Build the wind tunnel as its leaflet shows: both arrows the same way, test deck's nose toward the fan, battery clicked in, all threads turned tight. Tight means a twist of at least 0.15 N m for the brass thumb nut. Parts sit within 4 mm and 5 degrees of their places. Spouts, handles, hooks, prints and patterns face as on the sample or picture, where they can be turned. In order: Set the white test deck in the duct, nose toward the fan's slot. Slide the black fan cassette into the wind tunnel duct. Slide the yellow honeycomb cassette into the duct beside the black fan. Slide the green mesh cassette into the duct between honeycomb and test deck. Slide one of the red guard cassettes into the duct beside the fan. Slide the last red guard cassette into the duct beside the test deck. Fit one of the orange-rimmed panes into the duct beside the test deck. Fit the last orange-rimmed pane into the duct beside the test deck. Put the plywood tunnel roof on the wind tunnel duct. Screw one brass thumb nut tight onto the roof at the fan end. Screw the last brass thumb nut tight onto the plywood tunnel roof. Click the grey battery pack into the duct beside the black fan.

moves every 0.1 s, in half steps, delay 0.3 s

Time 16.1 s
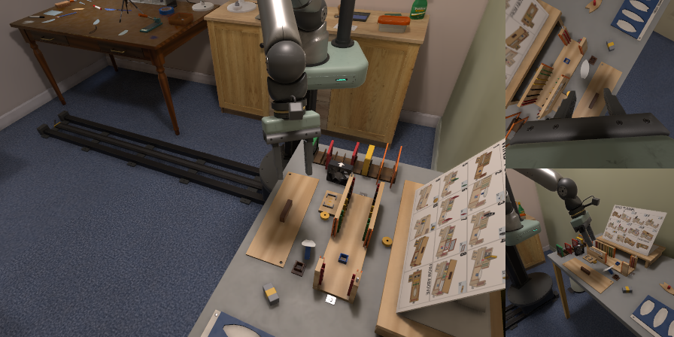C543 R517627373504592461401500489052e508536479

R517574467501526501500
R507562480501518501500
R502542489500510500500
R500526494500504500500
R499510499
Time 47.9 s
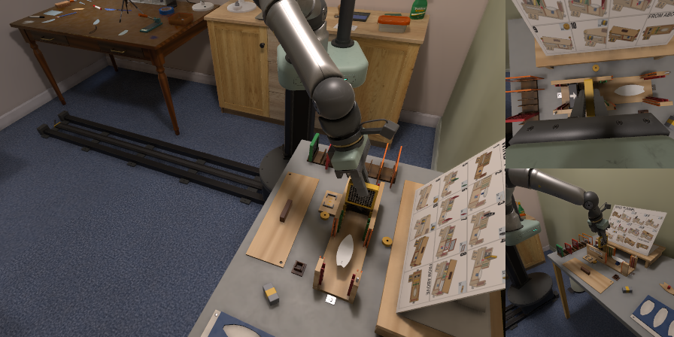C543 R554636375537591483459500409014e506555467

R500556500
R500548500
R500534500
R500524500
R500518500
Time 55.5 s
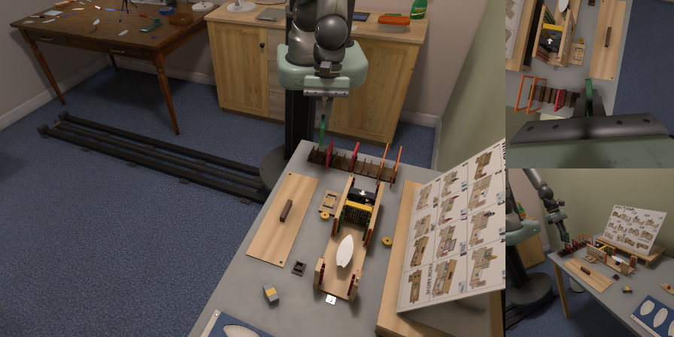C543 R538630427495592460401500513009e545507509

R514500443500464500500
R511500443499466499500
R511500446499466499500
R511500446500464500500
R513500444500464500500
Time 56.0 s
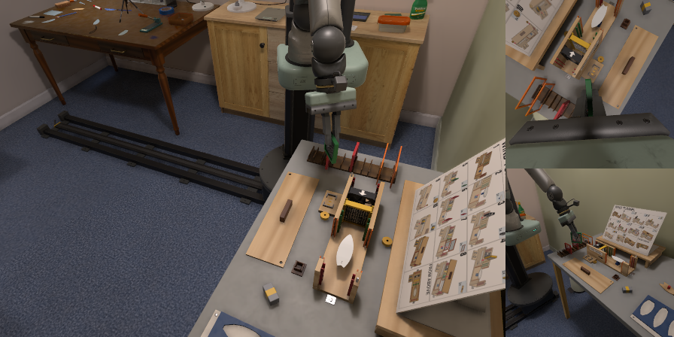C543 R542630410509591461402500478009e531513498

R513500444500464500500
R511500446499464499500
R510500444499466499500
R511500443500466500500
R515502436500464500500
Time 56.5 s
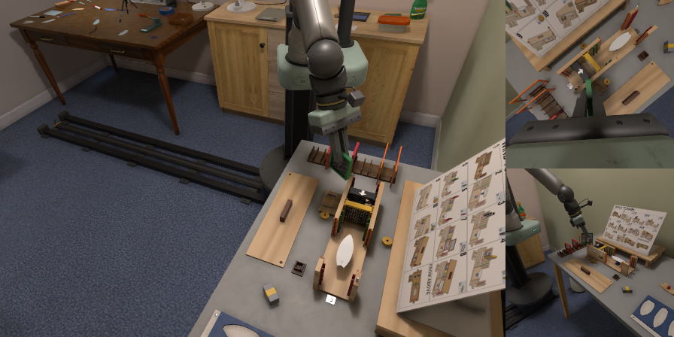C543 R545630394522592466416500446009e519523487

R515502430500464500500
R515506427499466499500
R512510433497468500500
R507516453499472501500
R506516473500478500500
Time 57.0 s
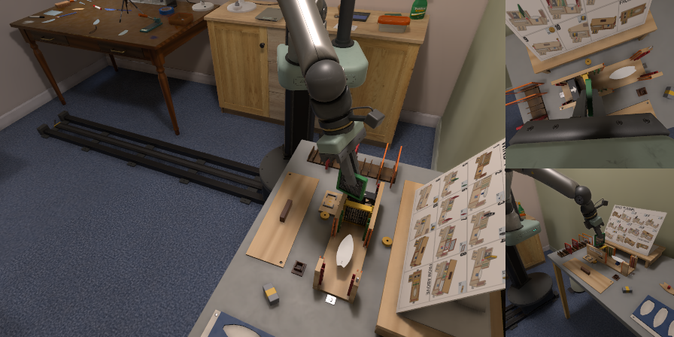C543 R549631376532592476439501420009e513540474

R504514487499486499500
R501510496499492499500
hold
hold
R500500500
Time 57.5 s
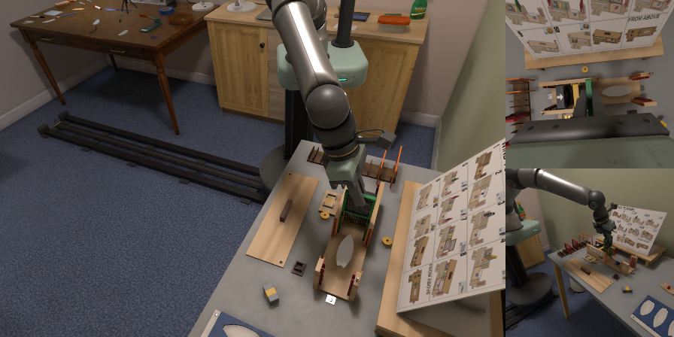C543 R551635367537591483458500409009e515557463

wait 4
R501510501500500503500
R500522503
R501530501
R500536500
R500548500e491528492
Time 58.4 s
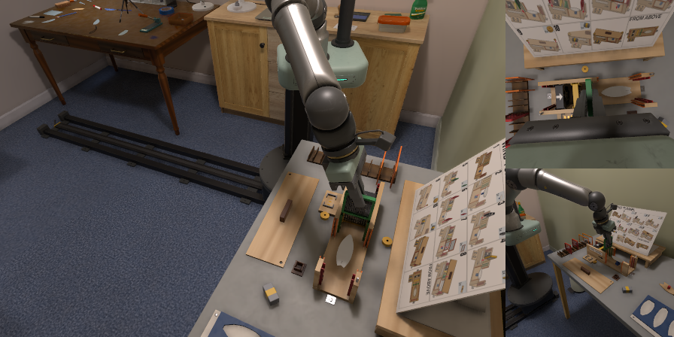C543 R550636367537591483459500409009e515558463

R500556500
R500548500
R500534500
R500524500
R500518500
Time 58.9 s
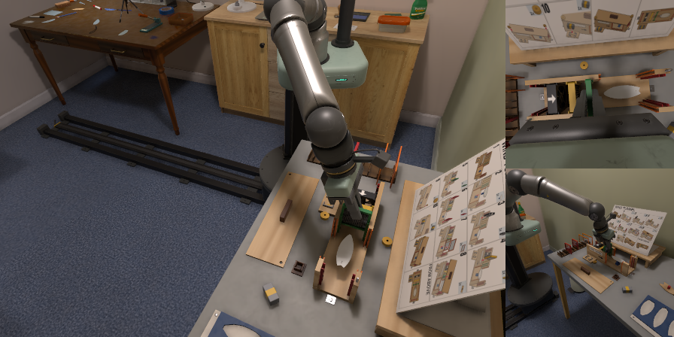C543 R551648367536592483459500409009e514564461

R500508500
hold
hold
R500502500500500500509
hold
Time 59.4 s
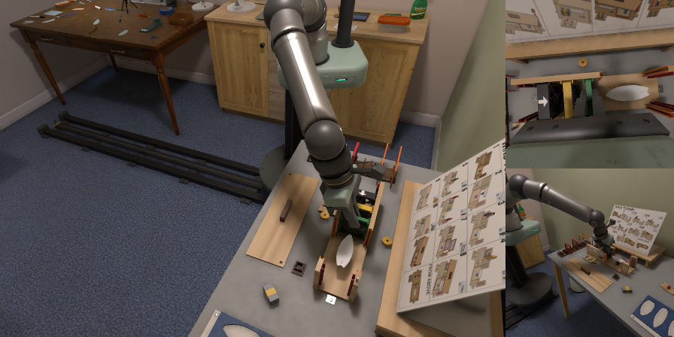C543 R551654367537592483459500409009e513567460

hold
hold
R500490500
R500470500
R499454504500506500500
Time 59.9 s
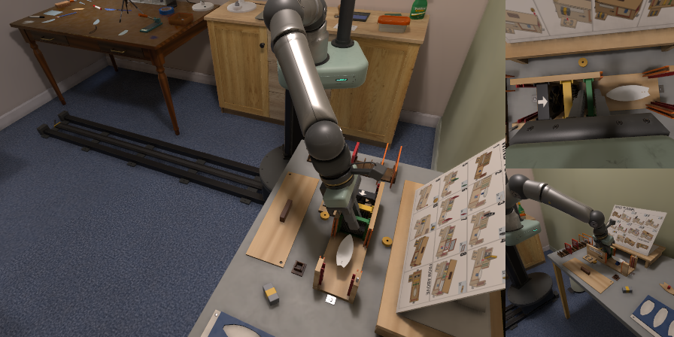C543 R551654367537592483459500409018e513567460

R498446511500518500500
R498452526500528500504
R499468543500534500500
R499484555501536499500
R499494561503536500500
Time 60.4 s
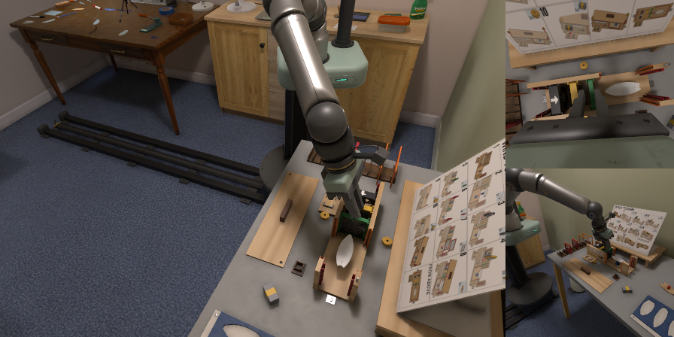C543 R550644369535592480450499413018e513559463

R498498562501536501500
R497500560500536500500
R497500557500536500500
R499500555500536500500
R500500554500536500500
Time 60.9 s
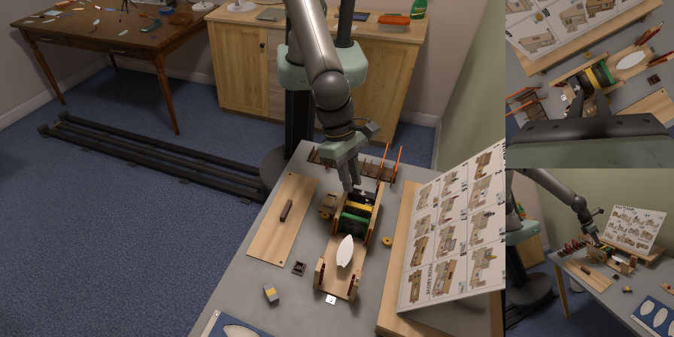C543 R550640385526592469423500436022e516538475

R496500553501536501500
R497500554501536501500
R499500555500536500500
R499500555500536500500
R497500557501536501500
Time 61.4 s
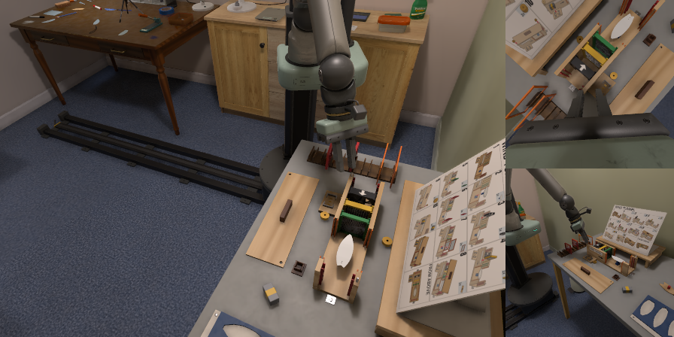C543 R549640400513592462406500467022e528524484

R496500558501536501500
R496500561500536500500
R496502570500536500500
R497504581501536501500
R498506577501532501500
